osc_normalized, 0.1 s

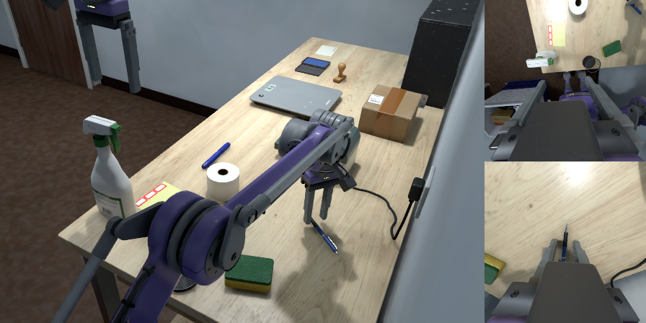R 634 -241 29, -3 -2 -100, 79 -62 -1, 33. L 403 93 388, 0 0 -100, 0 -100 0, 80. Camera -60 -419 692, 71 39 -59, 49 -87 2

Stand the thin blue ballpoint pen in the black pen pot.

[0.000, 0.000, -0.013, 0.000, 0.000, 0.000, 0.18, 0.000, 0.000, 0.000, 0.000, 0.000, 0.000, -1.00]
